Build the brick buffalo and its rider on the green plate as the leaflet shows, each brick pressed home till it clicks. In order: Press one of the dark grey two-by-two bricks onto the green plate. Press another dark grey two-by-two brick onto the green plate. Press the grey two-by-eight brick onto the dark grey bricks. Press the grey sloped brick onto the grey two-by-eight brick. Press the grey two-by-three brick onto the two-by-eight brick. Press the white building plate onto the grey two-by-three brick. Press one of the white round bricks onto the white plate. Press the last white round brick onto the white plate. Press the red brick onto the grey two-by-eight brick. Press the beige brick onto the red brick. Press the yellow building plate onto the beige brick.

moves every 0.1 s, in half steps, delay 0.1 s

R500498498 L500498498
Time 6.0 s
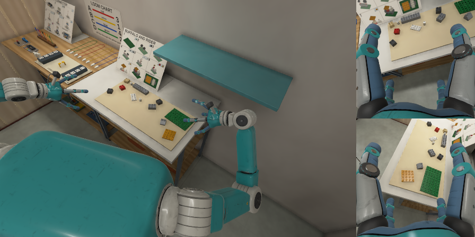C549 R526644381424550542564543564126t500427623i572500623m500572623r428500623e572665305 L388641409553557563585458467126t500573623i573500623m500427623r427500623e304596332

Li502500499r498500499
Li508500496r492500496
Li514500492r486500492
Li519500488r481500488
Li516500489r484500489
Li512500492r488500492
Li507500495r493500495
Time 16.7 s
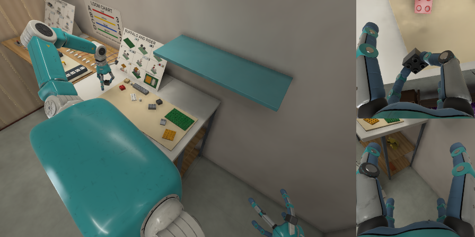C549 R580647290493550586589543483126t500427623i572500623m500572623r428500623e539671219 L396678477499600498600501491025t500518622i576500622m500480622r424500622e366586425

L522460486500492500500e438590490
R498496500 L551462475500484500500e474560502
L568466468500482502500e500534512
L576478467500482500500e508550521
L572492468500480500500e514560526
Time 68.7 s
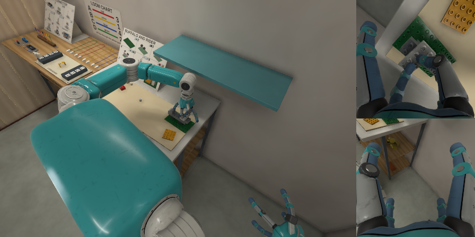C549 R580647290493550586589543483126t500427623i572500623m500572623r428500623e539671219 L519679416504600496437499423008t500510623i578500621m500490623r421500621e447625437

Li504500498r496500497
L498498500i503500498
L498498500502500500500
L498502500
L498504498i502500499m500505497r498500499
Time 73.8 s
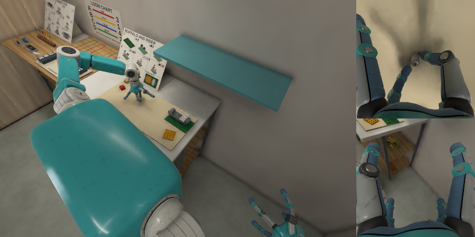C549 R580647290493550586589543483126t500427623i572500623m500572623r428500623e539671219 L449697460513599501503500400025t500519623i590500614m500481623r405500610e377617440

hold
hold
Lt500495500i505500496m500505500r499500499
hold
Lm500505500
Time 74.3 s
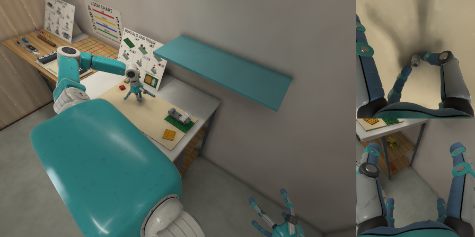C549 R580647290493550586589543483126t500427623i572500623m500572623r428500623e539671219 L449697460513599501503500400024t500519623i594500611m500481623r405500610e377618440

Lt500495500m500505500
Lt500495500m500505500
Lt500495500m500505500
Lt500498499m500504498
Lt500494496i499500500m500510494r500500499
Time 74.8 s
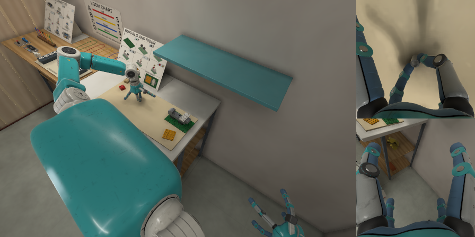C549 R580647290493550586589543483126t500427623i572500623m500572623r428500623e539671219 L449697460513599501503500400013t500513624i595500610m500487624r405500610e377618440

L498500500t500490493i497500503m500516490r503500502
Lt500488493i494500505m500516490r505500504
Li494500504r505500504
Li494500504r504500503
L500492498m500515492
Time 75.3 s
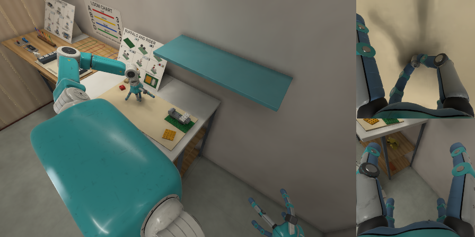C549 R580647290493550586589543483126t500427623i572500623m500572623r428500623e539671219 L449697461513599501503500400010t500512623i588500615m500488622r413500616e377618440

L500484498i494500504r502500501
L500472500
L500462500i494500503
L500464500r503500502
Li497500501r504500503
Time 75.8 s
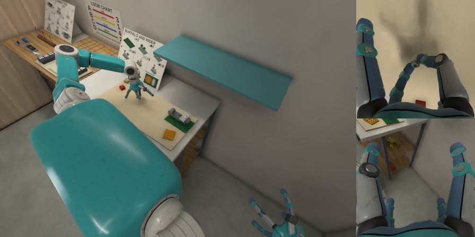C549 R580647290493550586589543483126t500427623i572500623m500572623r428500623e539671219 L449691461513599501503500400011t500512623i581500620m500488623r415500617e376615440

Li496500502
Li496500502r501500501
Lr498500498
L500494498
L502490498e500492502
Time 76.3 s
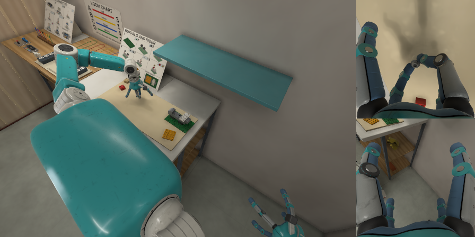C549 R580647290493550586589543483126t500427623i572500623m500572623r428500623e539671219 L449690460513599501503500400011t500512623i576500622m500488623r418500619e376614440

L518480489506498499500e506490501
L546468472517498495500e517494507
L576462455529496489500
L596460443537496482500
L605464438536496476500
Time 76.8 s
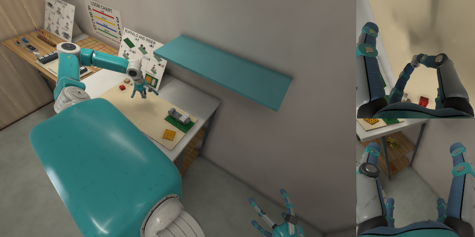C549 R580647290493550586589543483126t500427623i572500623m500572623r428500623e539671219 L461683454518597516506516401011t500512623i576500622m500488623r420500620e380613441

L609470435526496473500
L611474437511498478500
L611478439495500485500
L614480440485500496500
L614482440475500508500
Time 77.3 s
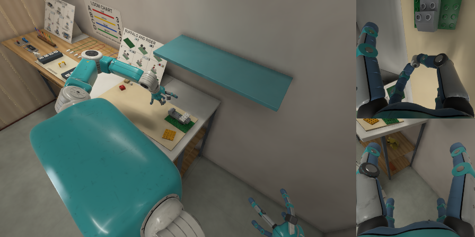C549 R580647290493550586589543482126t500427623i572500623m500572623r428500623e539671219 L491676437535589528512526404011t500512623i576500622m500488623r420500620e401623446

L614488440469500519500
L614494440470500529500
L593500450476500528500
L559508466487498518500
L526512484495498507500
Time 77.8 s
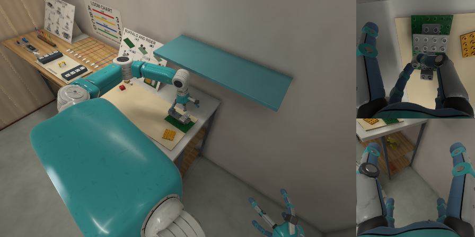C549 R580647290493550586589543482126t500427623i572500623m500572623r428500623e539671219 L519675422515599506510505401011t500512623i576500622m500488623r420500620e439625441

L509506494
L502502498
hold
hold
hold
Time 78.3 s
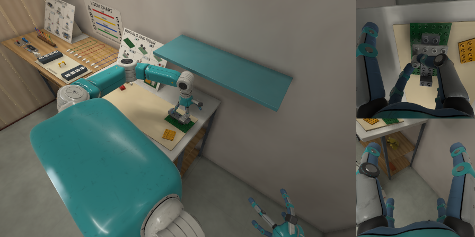C549 R580647290493550586589543483126t500427623i572500623m500572623r428500623e539671219 L521677421513599505510504401011t500512623i576500622m500488623r420500620e445626438

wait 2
L498498502498500500500
L498500502496500501500
L498502502496500501500
L498502500
L500502498
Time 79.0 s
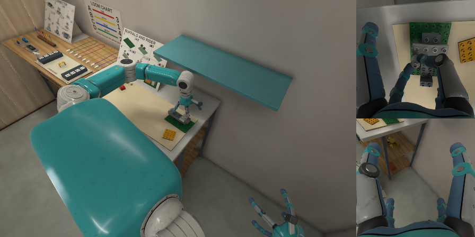C549 R580647290493550586589543483126t500427623i572500623m500572623r428500623e539671219 L521678422513599503510502401011t500512623i576500622m500488623r420500620e444627438

L500504498
hold
L498502500
hold
hold
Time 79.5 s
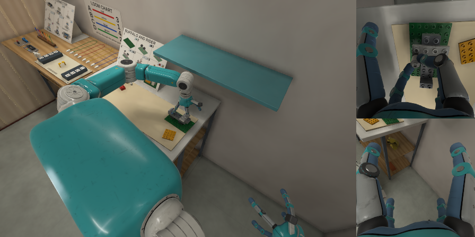C549 R580647290493550586589543483126t500427623i572500623m500572623r428500623e539671219 L521679421513599503510502401010t500512623i576500622m500488623r420500620e444627438

hold
L500504500t500486492m500519489
L500508500
L498510498m500520488
L498508498
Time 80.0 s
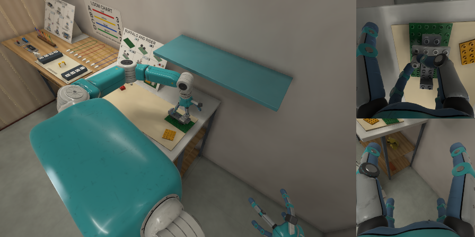C549 R580647290493550586589543483126t500427623i572500623m500572623r428500623e539671219 L521680421513599503510502401010t500511622i576500622m500488623r420500620e444628438

L498508500
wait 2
L500502500t500493496m500510495r498500499
L500498500500500500500t500499500m500501500r499500500
L500498500t500501500m500499500
L500494500t500503500m500497500
L498478500t500504499m500497499
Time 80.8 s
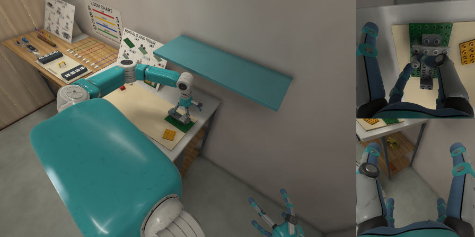C549 R580647290493550586589543483126t500427623i572500623m500572623r428500623e539671219 L521679421513599503510502401013t500513623i576500622m500487623r419500620e444628438

L494458503t500508500i506500497m500492500r496500497
L480448513501500496500t500510500i512500494m500490500r491500494
L464450526505500493500i512500493r489500492
L437464549512500488500i511500493r489500492
L418474566519502481500i506500495r493500494
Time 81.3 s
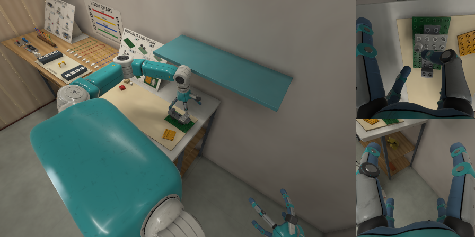C549 R580647290493550586589543483126t500427623i572500623m500572623r428500623e539671219 L517670425516599505510503401032t500523623i586500617m500478623r412500615e439623441

L403488575525502480500i506500495r494500495
L399498578528500483500r497500497
L400506580528498487500i505500496r497500497
L400510582529498493500r498500498
L402516579525498502500r498500498
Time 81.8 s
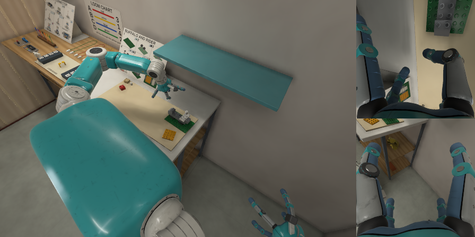C549 R580647290493550586589543483126t500427623i572500623m500572623r428500623e539671219 L493668445531591526512524404036t500525623i589500614m500476623r406500610e405619447

L404518579519498507500
L404522581512498510500i503500497
L402524583504498513500i503500497
L402524583493500517500
L404526583485502517500
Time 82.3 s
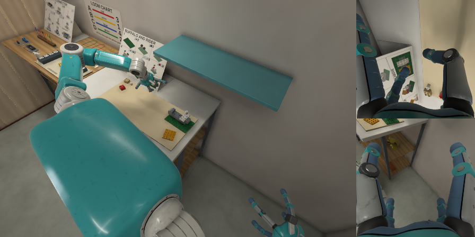C549 R580647290493550586589543483126t500427623i572500623m500572623r428500623e539671219 L466674468525588540511538408036t500525623i591500613m500476623r404500608e381614442

L406530583476502514500
L406532583469502511500
L408534580465504508500
L411538576464506504500
L427540563472504501500
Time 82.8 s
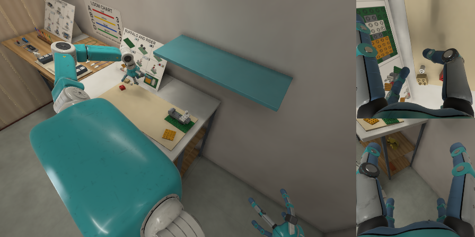C549 R580647290493550586589543483126t500427623i572500623m500572623r428500623e539671219 L440683489514598517505516401036t500525623i590500614m500476623r404500608e376612439

L445536548482502501500
L468524528490502502500
L488510510
hold
hold
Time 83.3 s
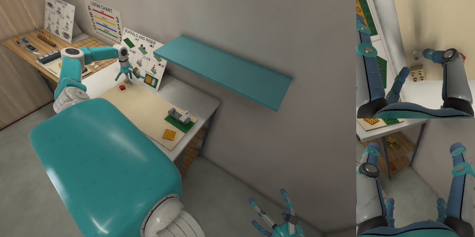C549 R580647290493550586589543483126t500427623i572500623m500572623r428500623e539671219 L428691500514599500503499400036t500525623i590500614m500476623r404500608e381620442

L500498500
hold
hold
L500510498500500502500t500498500i506500495m500502500
L500522498501500504500t500496500m500504500
L500526498
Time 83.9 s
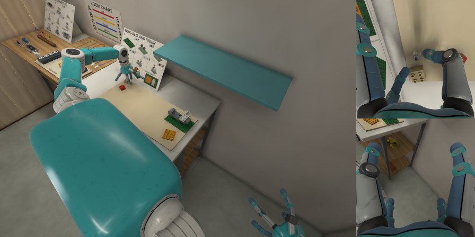C549 R580647290493550586589543483126t500427623i572500623m500572623r428500623e539671219 L428693499513599500503500400034t500524623i592500612m500476623r404500608e381620442

L500520500t500496500m500504500
L498510500t500496500m500504500
Lm500504500
L500498498t500496500m500504500
Lt500496500m500504500
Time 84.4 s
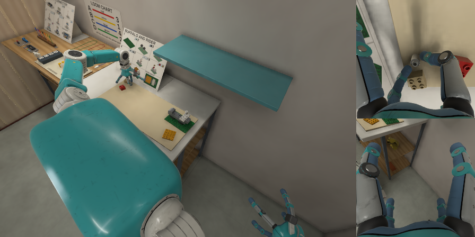C549 R580647290493550586589543483126t500427623i572500623m500572623r428500623e539671219 L428697500512599501503500400024t500518623i596500609m500481623r404500608e382622442

Lm500504500
L500496500t500496500m500504500
L500488500t500496500m500504500
L500478500t500496500m500504500
L500466498t500500499m500501499
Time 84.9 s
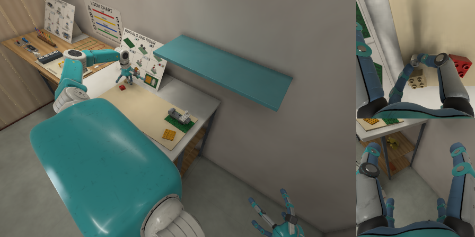C549 R580647290493550586589543483126t500427623i572500623m500572623r428500623e539671219 L428696500512599501503500400014t500513623i596500609m500486623r404500608e382622442

L498462498t500496498i499500501m500508496r502500502
L498472500t500492495i496500503m500514492r504500504
Lt500489494i493500505m500516491r505500504
Li494500505r505500504
Li495500504r505500504
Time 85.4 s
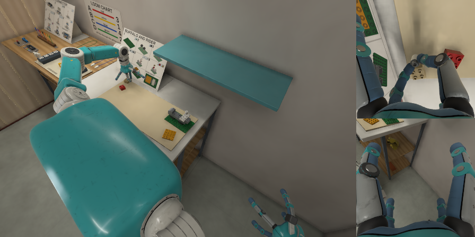C549 R580647290493550586589543483126t500427623i572500623m500572623r428500623e539671219 L428690500512599501503500400011t500512622i591500613m500488622r408500612e381619442

Li494500504r505500504
L502496498r506500504
L507494493502500500500i494500504r506500504
L529486469510496500500i494500503r505500503
L555478438522492500500i494500503r506500503e470462489
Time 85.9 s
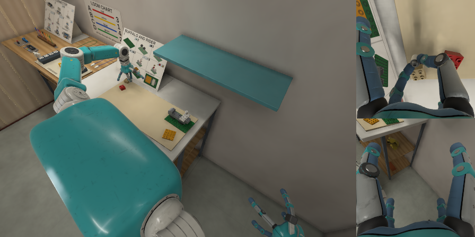C549 R580647290493550586589543483126t500427623i572500623m500572623r428500623e539671219 L430689498512599502503502400011t500512622i584500618m500488622r415500617e381619442

L573474417532490497500e469458485
L582476409535488492500i495500502r505500503
L585480405532488487500i496500502r505500502
L588478406528490483500
L586480407519492481500
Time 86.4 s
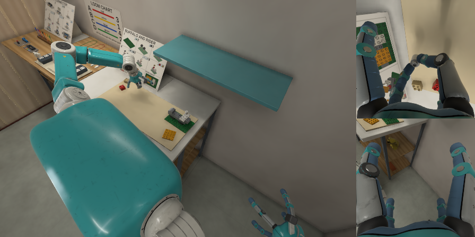C549 R580647290493550586589543483126t500427623i572500623m500572623r428500623e539671219 L450683477517593532514530406011t500512622i576500621m500488622r422500621e375611439

L586480409511492480500
L586480409501492482500
L586480411491494483500
L586482411484496489500e575526522
L584484411479496493500e586528518
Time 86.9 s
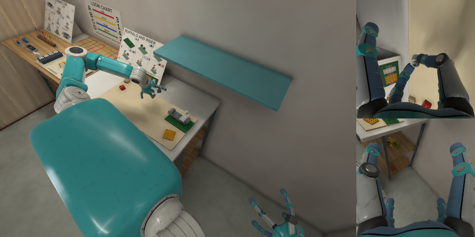C549 R580647290493550586589543483126t500427623i572500623m500572623r428500623e539671219 L474678452529588536525529408011t500512622i575500622m500488622r424500621e386619443

L587484412473494498500e598528514
L587484412470494503500
L586488411471494511500
L589486412474492514500
L589492412477492518500
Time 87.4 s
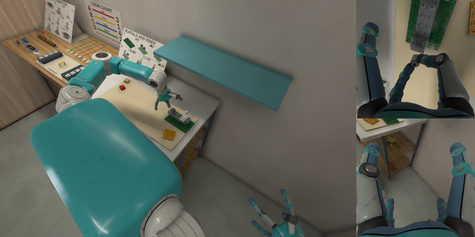C549 R580647290493550586589543482126t500427623i572500623m500572623r428500623e539671219 L498675428525596515530507405011t500512622i575500622m500488622r424500621e413625446

L581500417481492519500
L557504440490494514500
L531506466497496507500
L510506486
L503504495
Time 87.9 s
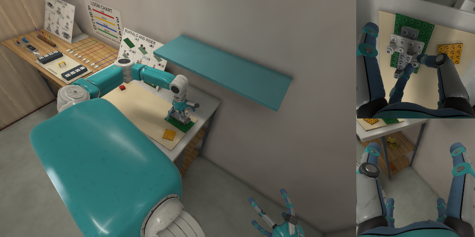C549 R580647290493550586589543483126t500427623i572500623m500572623r428500623e539671219 L513676412512599505536501407011t500512622i575500622m500488622r424500621e441628440

hold
hold
hold
L498500500
L498504500
L498506500
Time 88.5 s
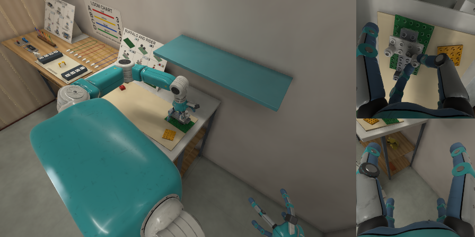C549 R580647290493550586589543483126t500427623i572500623m500572623r428500623e539671219 L513677412512599505535501406011t500512622i575500622m500488622r424500621e441628439

L500504500
L500502498
L500502498
hold
hold
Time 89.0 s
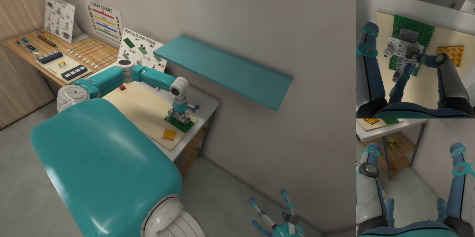C549 R580647290493550586589543483126t500427623i572500623m500572623r428500623e539671219 L513678412512599506535501406010t500512622i575500622m500488622r424500621e441629439

L498504500t500488494m500516491
L500508500t500487493m500518490
L500510500
L500508500m500518489
L498508500
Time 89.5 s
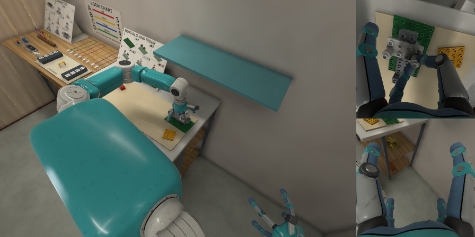C549 R580647290493550586589543483126t500427623i572500623m500572623r428500623e539671219 L514679412512599506535501406010t500511622i575500622m500488622r424500621e441629439

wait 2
L500502500t500494497m500510496
L500498500t500501500m500501500
L500498500t500502500m500499500
L500496500t500503500m500498500
L498482500t500503500m500496500
L494466503500498498500t500508500i506500497m500491500r494500497
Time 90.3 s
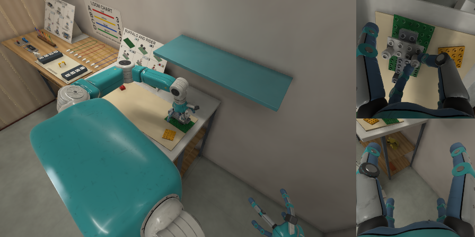C549 R580647290493550586589543483126t500427623i572500623m500572623r428500623e539671219 L514679412512599505535501406014t500514622i575500622m500486622r424500621e441629439

L482462511499492496500t500516500i512500494m500483500r489500494
L467468524499482492500t500516501i512500493m500484501r485500491
L442478542500470486500i511500493
L420488558501460480500i509500493r492500494
L411496564505454479500i509500493m500497500r494500496
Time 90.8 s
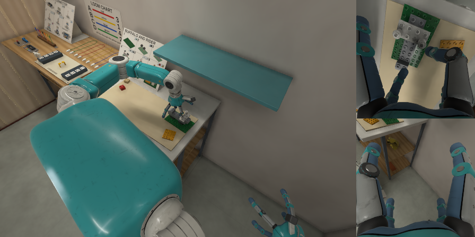C549 R580647290493550586589543483126t500427623i572500623m500572623r428500623e539671219 L507672417518598507547498412047t500531623i587500616m500470623r412500614e431626443

L411502564507454479500
L415506563509454480500r497500497
L413510563509454482500r498500498
L413512563510454486500i501500499
L414514565508454488500
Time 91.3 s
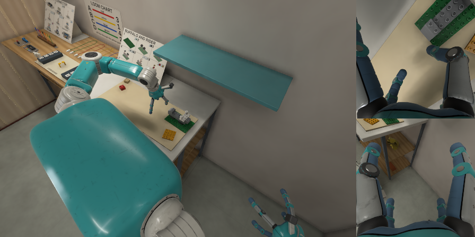C549 R580647290493550586589543483126t500427623i572500623m500572623r428500623e539671219 L483673435530592523579490439051t500532623i595500609m500468623r406500610e399625446

L412516567505454491500
L410516568501454492500
L410516570495452493500
L411518572487452496500
L412518569479454497500
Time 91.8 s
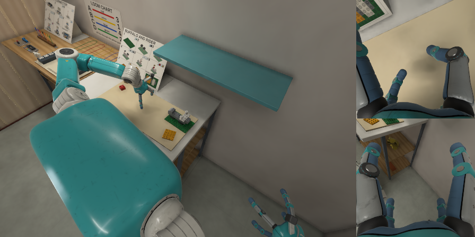C549 R580647290493550586589543483126t500427623i572500623m500572623r428500623e539671219 L459678454524589538596483478052t500532623i596500609m500468623r404500609e375618439

L416518567473456496500
L419518564469460497500
L423518562465462498500
L429518559461464498500
L431516558459466499500
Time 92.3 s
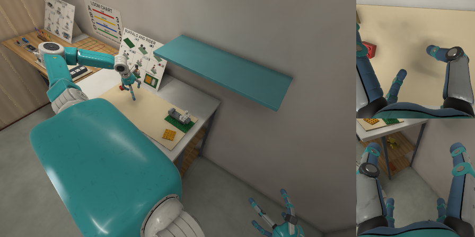C549 R580647290493550586589543483126t500427623i572500623m500572623r428500623e539671219 L436684471514597521596482522052t500532623i596500609m500468623r404500609e365610433

L432518556459466499500
L434520554459466499500
L441520548465470500500
L450518541474474500500
L467510524484484503500
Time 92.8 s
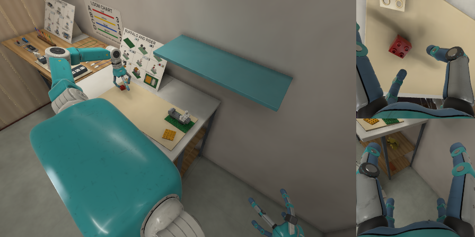C549 R580647290493550586589543483126t500427623i572500623m500572623r428500623e539671219 L419689485513598488583495555052t500532623i596500609m500468623r404500609e369617436

L487502508
hold
L500498500502500500500
hold
hold
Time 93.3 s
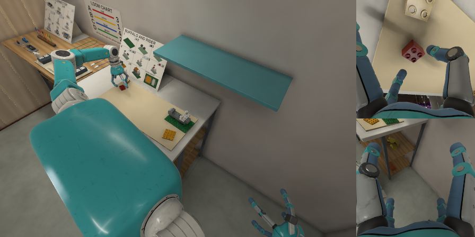C549 R580647290493550586589543483126t500427623i572500623m500572623r428500623e539671219 L415691488514597482579500561052t500532623i596500609m500468623r404500609e372620437

L498510498498502500500t500495500m500504500
L496524499m500505500
L498526498498502498500t500494500m500505500
L500520500t500494500m500505500
L500510500t500494500m500505500
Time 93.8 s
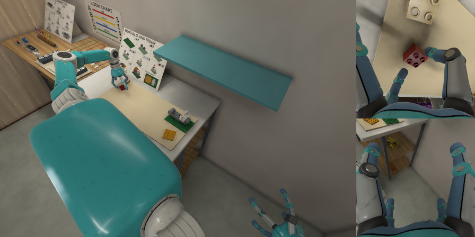C549 R580647290493550586589543483126t500427623i572500623m500572623r428500623e539671219 L414695488514597481580501560043t500528623i596500609m500471623r404500609e373623438

Lt500494500m500505500
Lt500494500m500505500
Lt500494500m500505500
Lt500494500m500505500
L500496500t500494497m500509496
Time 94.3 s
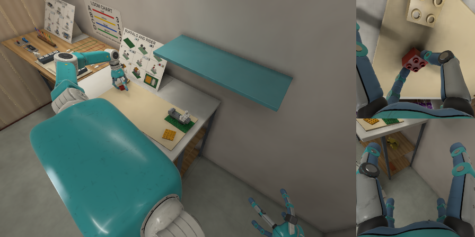C549 R580647290493550586589543483126t500427623i572500623m500572623r428500623e539671219 L414697488514597480580500560030t500520624i596500609m500477623r404500609e373624438

L500488500t500484491i497500503m500524487r503500503
L500480498t500475483i495500504m500536475r505500504
L500466498t500473481i495500504m500537472
L500460500i495500504m500538473r505500504
L500472500i495500504r505500504
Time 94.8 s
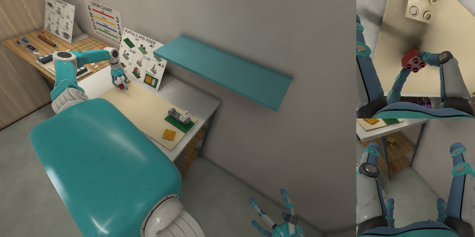C549 R580647290493550586589543483126t500427623i572500623m500572623r428500623e539671219 L415694488514597480580500560025t500517623i593500611m500479623r407500611e372622438

Lt500475483i495500504m500538472r505500504
Li494500504r506500504
Li494500504r506500504
L500494498i494500504r506500504
L502472498i494500503r506500503
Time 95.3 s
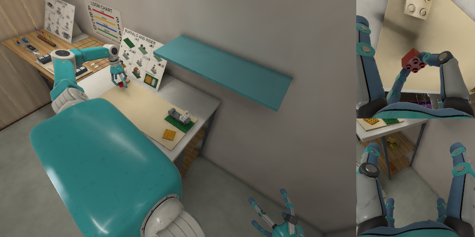C549 R580647290493550586589543483126t500427623i572500623m500572623r428500623e539671219 L415690488514597481580500560025t500517622i585500617m500478623r415500617e372620437

L505446495502498500500
L518422485508498501500
L534410474515496504500i497500501r503500502
L554416461527494504500i496500502r504500502
L570432448537492502500
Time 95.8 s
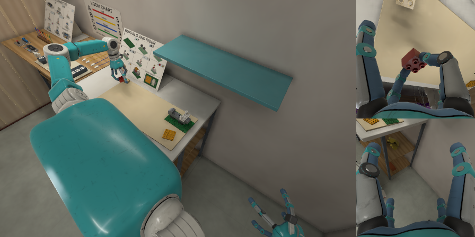C549 R580647290493550586589543483126t500427623i572500623m500572623r428500623e539671219 L417677486514598485579498561025t500517622i579500620m500478623r421500620e368611435

L581450440544492499500r501500500
L586466435546490494500r501500500
L594480430543490491500
L601490426538492486500e526522522
L604500428526492484500e547544537
